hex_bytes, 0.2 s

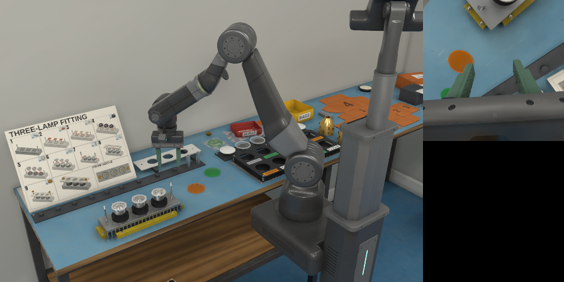R -160 834 1442, 0 100 0, -100 0 1, 57. Base. Camera 975, 0 46 89, 100 1 0

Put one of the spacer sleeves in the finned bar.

5BD6F18E180380187CB61800800800
